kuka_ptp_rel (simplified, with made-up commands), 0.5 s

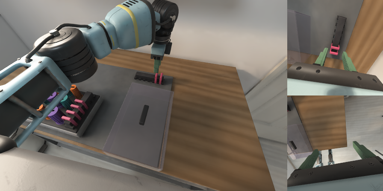R joints 13 133 41 113 133 -87 44, 411 -282 1083, 0 0 -100, 0 -100 0, 110. L joints 122 1 -84 44 -94 95 -51, 653 40 884, 0 0 -100, 100 -7 0, 46. Torso joints 334. Base. Head 11 52. Camera 211 15 1227, 60 12 -79, 20 -98 0

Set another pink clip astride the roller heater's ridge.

L: PTP_REL {A1 -3.58, A2 -0.52, A3 -1.41, A4 -0.98, A5 -1.46, A6 -3.66, A7 -0.71}
